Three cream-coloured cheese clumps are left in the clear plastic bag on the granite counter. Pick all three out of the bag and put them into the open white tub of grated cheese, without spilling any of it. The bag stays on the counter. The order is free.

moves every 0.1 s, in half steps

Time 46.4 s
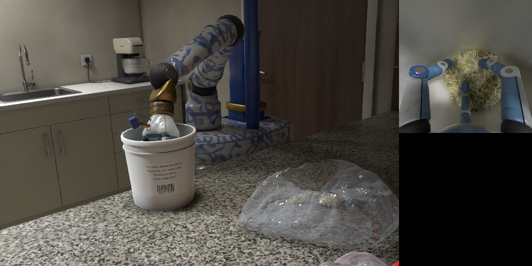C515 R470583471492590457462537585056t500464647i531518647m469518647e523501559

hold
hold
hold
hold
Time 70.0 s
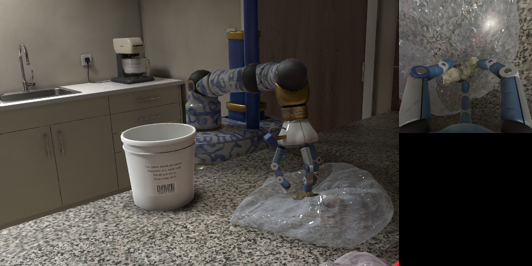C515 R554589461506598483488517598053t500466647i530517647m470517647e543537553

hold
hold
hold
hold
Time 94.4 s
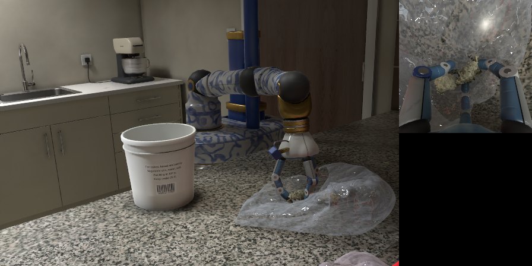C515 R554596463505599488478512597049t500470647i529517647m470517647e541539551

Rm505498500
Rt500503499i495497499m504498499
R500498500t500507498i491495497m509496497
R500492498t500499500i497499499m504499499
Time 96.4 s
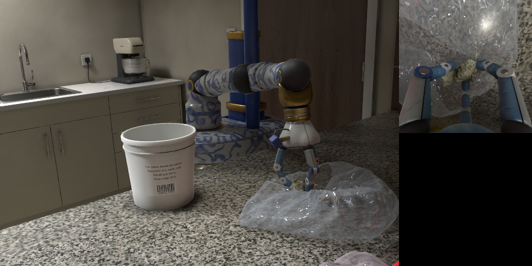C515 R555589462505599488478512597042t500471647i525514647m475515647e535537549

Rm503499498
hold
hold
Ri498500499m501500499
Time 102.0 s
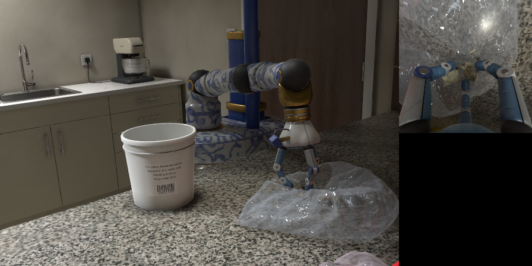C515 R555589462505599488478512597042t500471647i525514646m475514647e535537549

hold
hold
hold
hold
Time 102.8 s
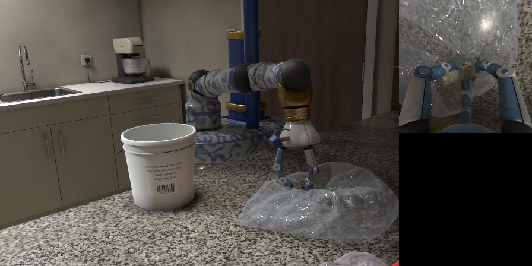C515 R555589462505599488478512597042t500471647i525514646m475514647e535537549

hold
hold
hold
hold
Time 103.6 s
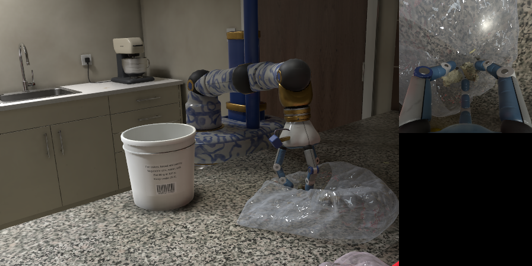C515 R555589462505599488478512597042t500471647i525514646m475514647e535537549

hold
hold
hold
hold
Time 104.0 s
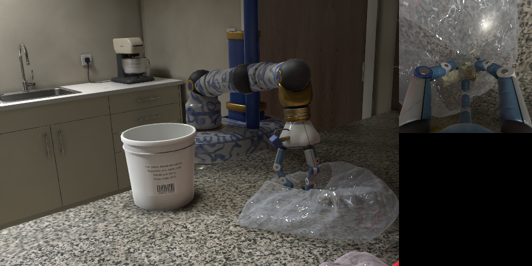C515 R555589462505599488478512597042t500471647i525514646m475514647e535537549

hold
hold
hold
hold
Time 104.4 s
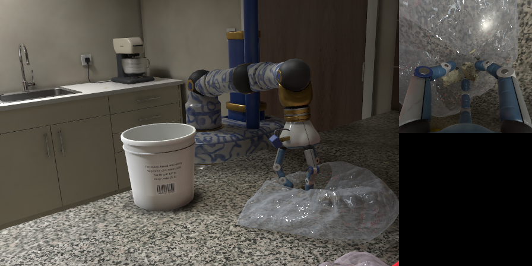C515 R555589462505599488478512597042t500471647i525514646m475514647e535537549

hold
hold
hold
hold
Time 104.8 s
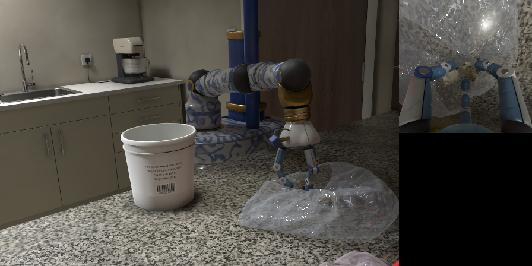C515 R555589462505599488478512597042t500471647i525514646m475514647e535537549

hold
hold
hold
hold
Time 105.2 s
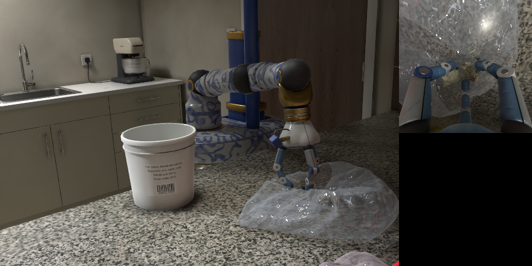C515 R555589462505599488478512597042t500471647i525514646m475514647e535537549

hold
hold
hold
hold
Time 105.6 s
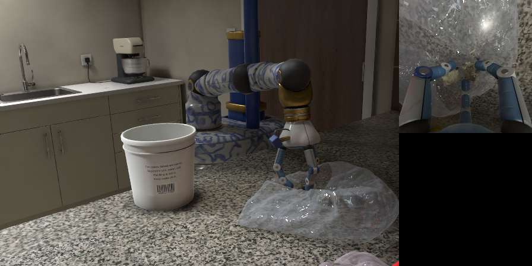C515 R555589462505599488478512597042t500471647i525514646m475514647e535537549

hold
hold
hold
hold
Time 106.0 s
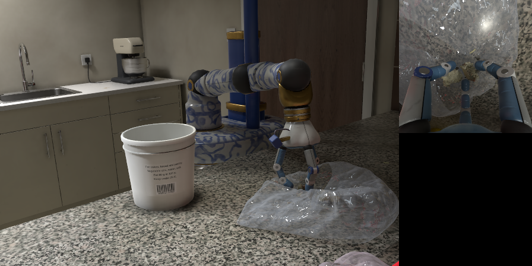C515 R555589462505599488478512597042t500471647i525514646m475514647e535537549

hold
hold
hold
hold
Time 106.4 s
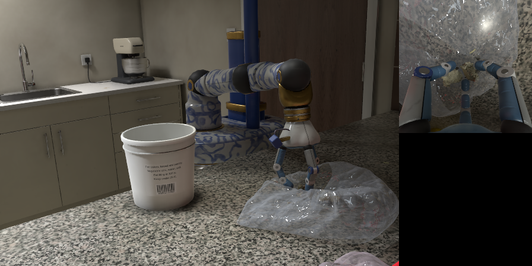C515 R555589462505599488478512597042t500471647i525514646m475514647e535537549

hold
hold
hold
hold
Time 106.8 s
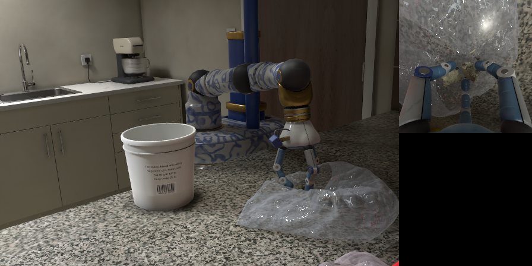C515 R555589462505599488478512597042t500471647i525514646m475514647e535537549

hold
hold
hold
hold
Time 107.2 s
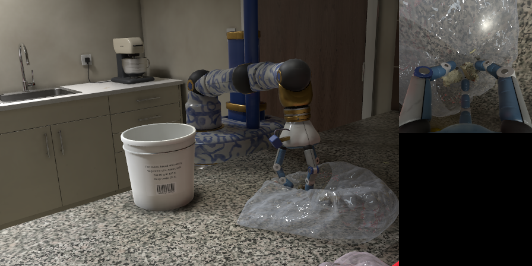C515 R555589462505599488478512597042t500471647i525514646m475514647e535537549

hold
hold
hold
hold
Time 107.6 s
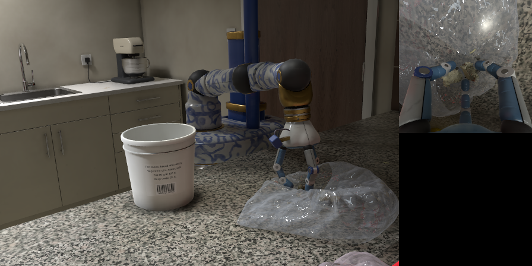C515 R555589462505599488478512597042t500471647i525514646m475514647e535537549

hold
hold
hold
hold
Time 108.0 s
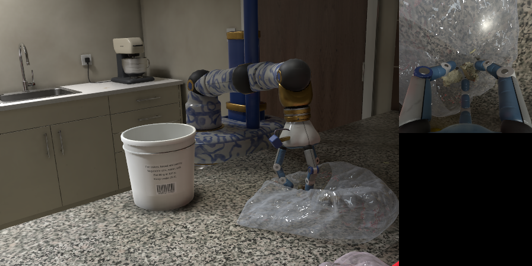C515 R555589462505599488478512597042t500471647i525514646m475514647e535537549

hold
hold
hold
hold
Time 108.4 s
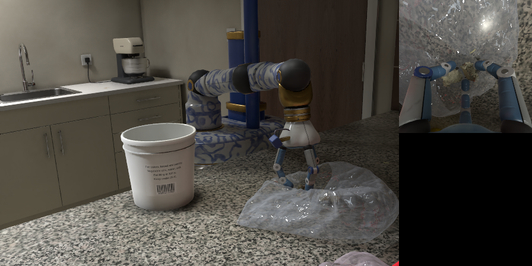C515 R555589462505599488478512597042t500471647i525514646m475514647e535537549

hold
hold
hold
hold
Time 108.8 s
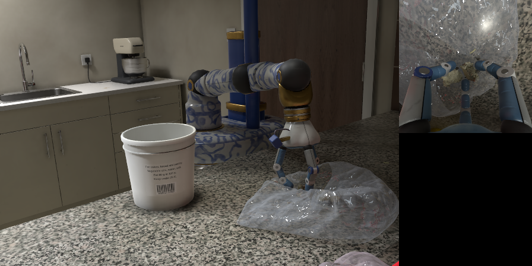C515 R555589462505599488478512597042t500471647i525514646m475514647e535537549

hold
hold
hold
hold
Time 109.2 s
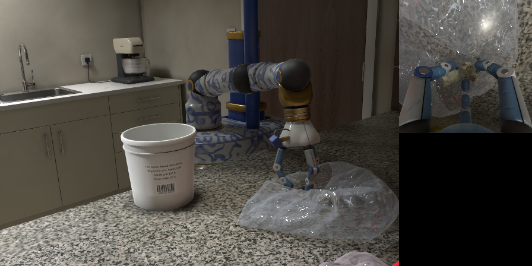C515 R555589462505599488478512597042t500471647i525514646m475514647e535537549

hold
hold
hold
hold
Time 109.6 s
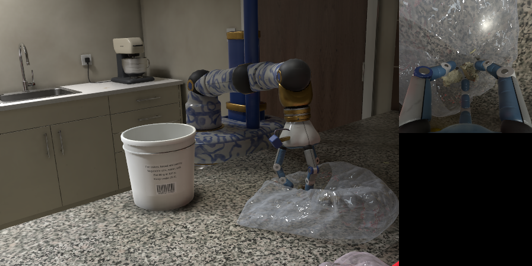C515 R555589462505599488478512597042t500471647i525514646m475514647e535537549

hold
hold
hold
hold
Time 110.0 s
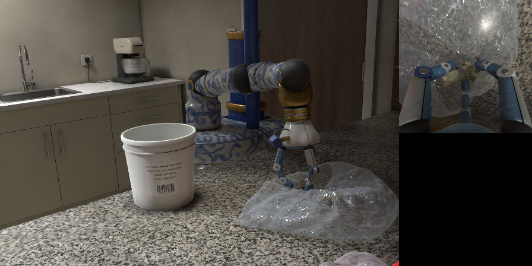C515 R555589462505599488478512597042t500471647i525514646m475514647e535537549

R500498500500496500500t500497500i503502500m497502500
R502496502498492500500t500494500i505503500m494503500
R505494506498486502500m495503500e519504508
R507494507498484502500
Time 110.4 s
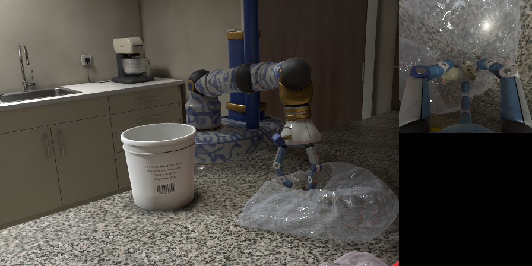C515 R556588463505599488471513595052t500465647i529517647m470517647e537537550

R503496506498486502500
R502494504498490500500
R502496504500494500500
hold
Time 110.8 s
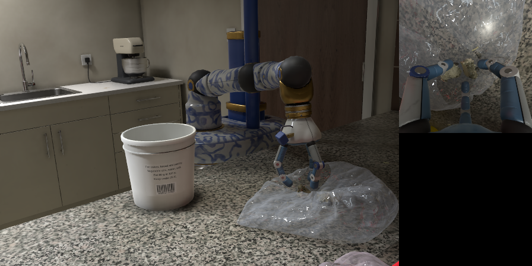C515 R556588463505599488465513593053t500465647i530517647m470517647e540537551

hold
hold
hold
hold
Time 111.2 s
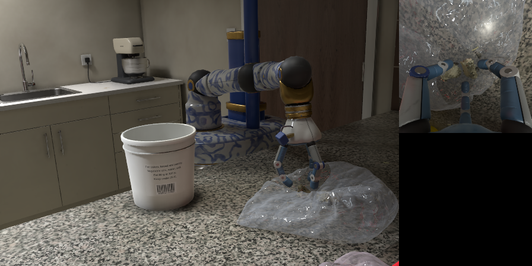C515 R556588463505599488465513593053t500465647i530517647m470517647e540537551

hold
hold
hold
hold
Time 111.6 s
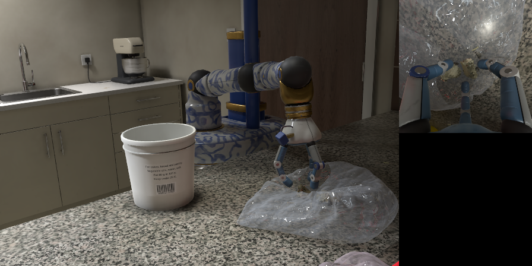C515 R556588463505599488465513593053t500465647i530517647m470517647e540537551

hold
hold
hold
hold
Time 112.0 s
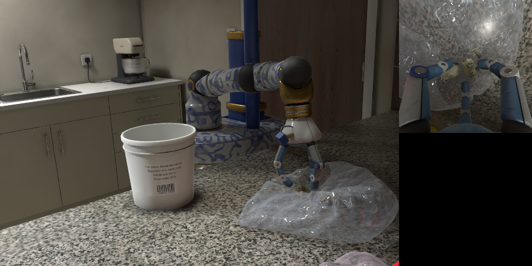C515 R556588463505599488465513593053t500465647i530517647m470517647e540537551

hold
hold
hold
hold
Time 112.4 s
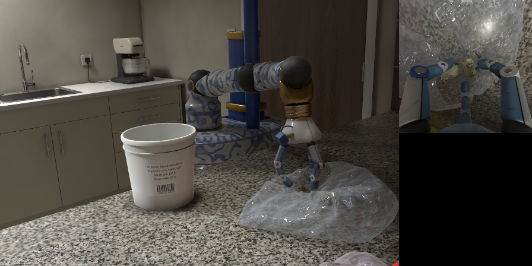C515 R556588463505599488465513593053t500465647i530517647m470517647e540537551

hold
hold
hold
hold
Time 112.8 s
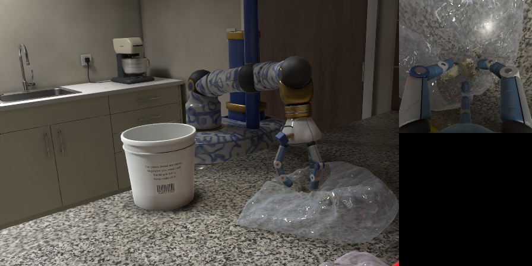C515 R556588463505599488465513593053t500465647i530517647m470517647e540537551

hold
hold
hold
hold
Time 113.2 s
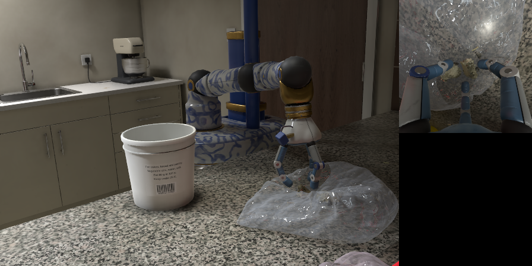C515 R556588463505599488465513593053t500465647i530517647m470517647e540537551

hold
hold
hold
hold
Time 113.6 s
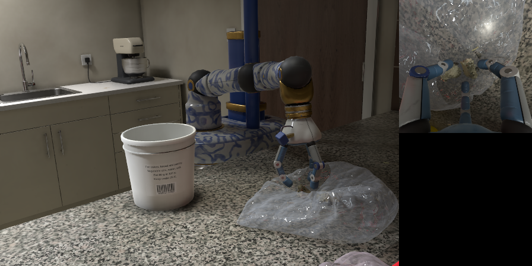C515 R556588463505599488465513593053t500465647i530517647m470517647e540537551

hold
hold
hold
hold
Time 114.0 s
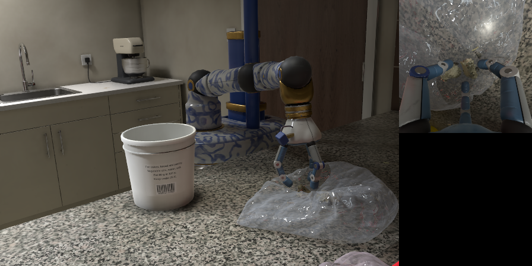C515 R556588463505599488465513593053t500465647i530517647m470517647e540537551

hold
hold
hold
hold
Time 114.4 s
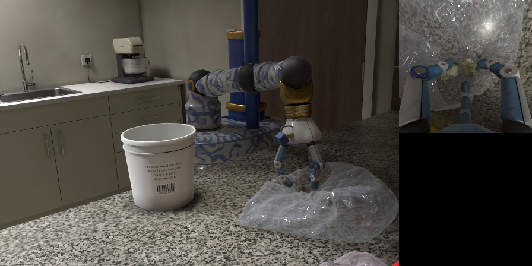C515 R556588463505599488465513593053t500465647i530517647m470517647e540537551

hold
hold
hold
hold
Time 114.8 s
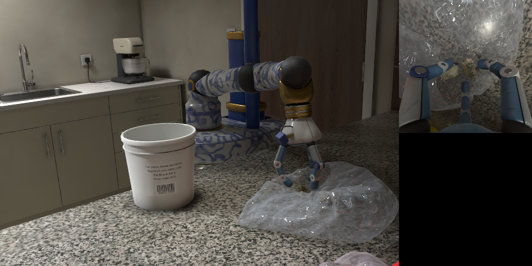C515 R556588463505599488465513593053t500465647i530517647m470517647e540537551

hold
hold
hold
hold
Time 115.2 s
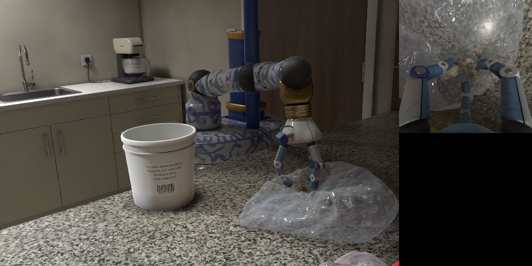C515 R556588463505599488465513593053t500465647i530517647m470517647e540537551

hold
hold
hold
hold
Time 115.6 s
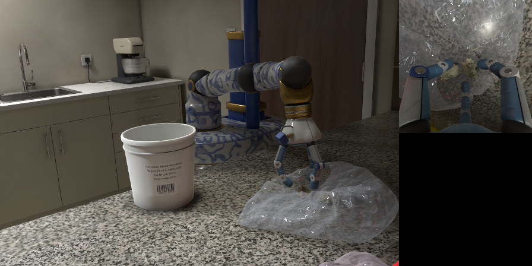C515 R556588463505599488465513593053t500465647i530517647m470517647e540537551

hold
hold
hold
hold
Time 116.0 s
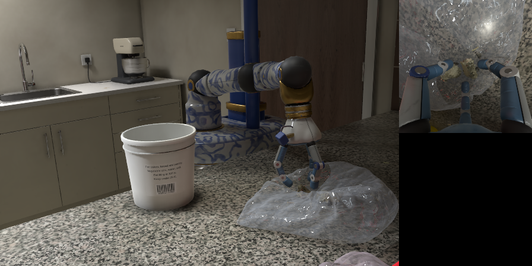C515 R556588463505599488465513593053t500465647i530517647m470517647e540537551

hold
hold
hold
hold
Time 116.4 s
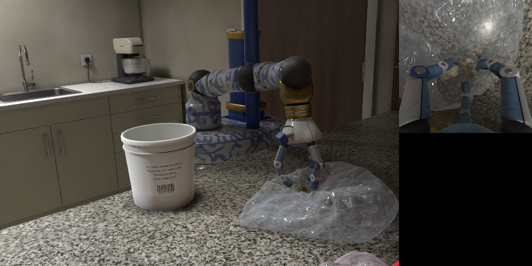C515 R556588463505599488465513593053t500465647i530517647m470517647e540537551

hold
hold
hold
hold
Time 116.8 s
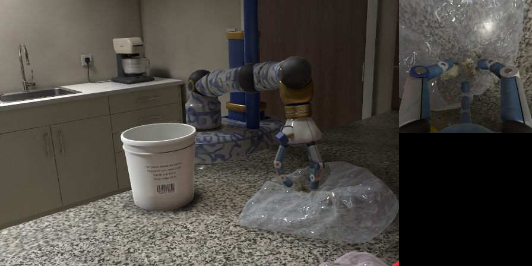C515 R556588463505599488465513593053t500465647i530517647m470517647e540537551

hold
R500502502500502502500t500502500i498499500m502499500
R503506506502504502500t500503499i497498499m504498499
R507512509504508500500t500506499i492495498m508496498
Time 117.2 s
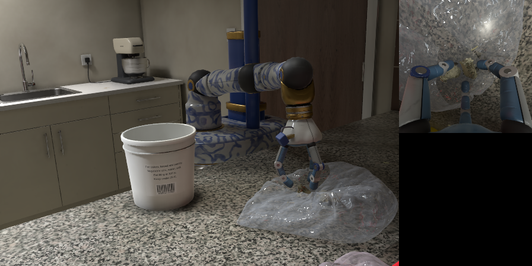C515 R556589464504599489466512593049t500467646i528516646m472516646e540537551

R509516511504512500500t500501500i499499500m501499500
R507520511504510500500t500504499i496497499m504498499
R505522508502506500500t500498501i503502501m497502501
R502522504e506502501
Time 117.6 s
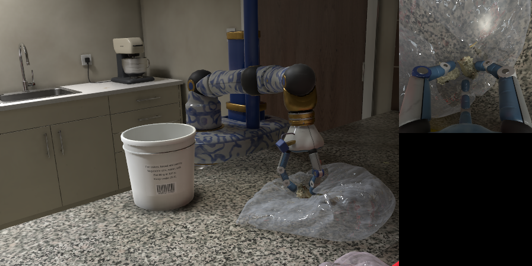C515 R558593466504599490472510596044t500469646i526515646m474515646e542539552

R502522502e504500500
R500518500e504498500
R500514500
R500508502500500500500
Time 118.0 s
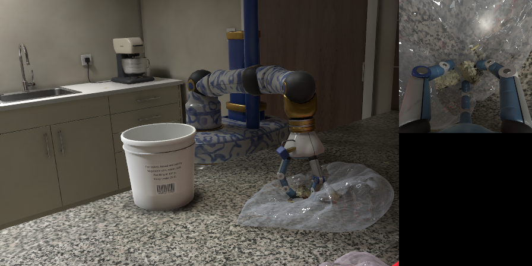C515 R558597466504599490472510596048t500468647i528516646m472516646e543539552

hold
hold
hold
hold
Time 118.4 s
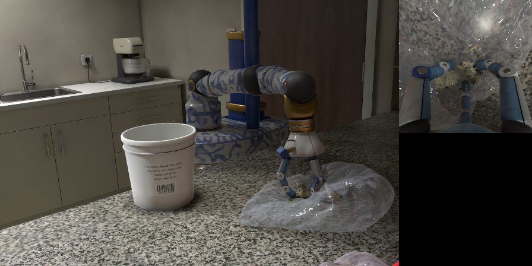C515 R558597466504599491472510596048t500468647i528515646m472516646e543539553

Ri501502502
hold
hold
Ri501503501m499500501
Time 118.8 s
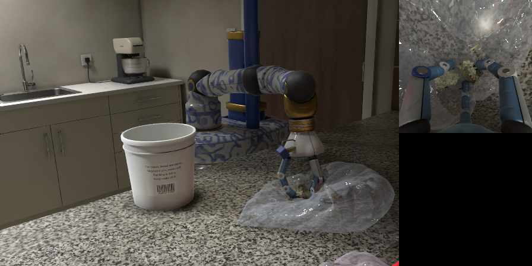C515 R558596466504599491472510596048t500468647i528515647m472516646e543539553

hold
Ri501504501
hold
Rm501500500
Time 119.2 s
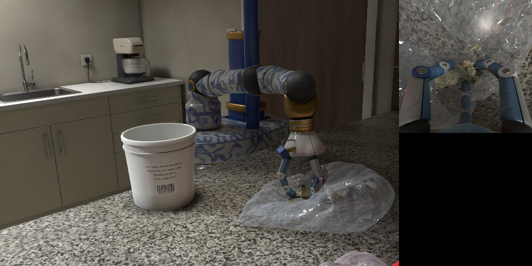C515 R558596466504599491472510596048t500468647i528515647m472516647e543539553

Rm501500499
Ri501504501
Ri501505501
Ri502505501
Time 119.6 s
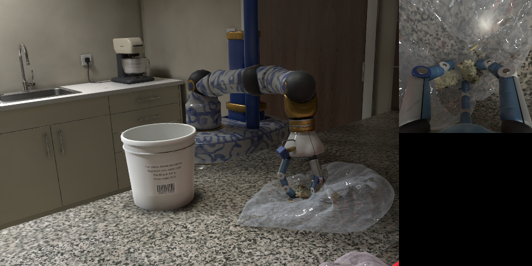C515 R558596466504599491472510596048t500468647i527515647m472516646e543539553

hold
hold
Ri502505501
hold
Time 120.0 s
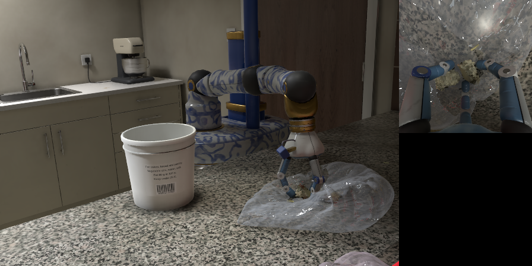C515 R558596466504599491472510596048t500468647i528516646m473516646e543539553

hold
Ri502505501
hold
hold
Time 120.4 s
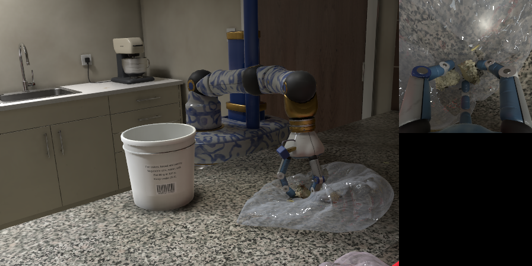C515 R558596466504599491472510596048t500468647i528516646m473516646e543539553

hold
hold
hold
hold
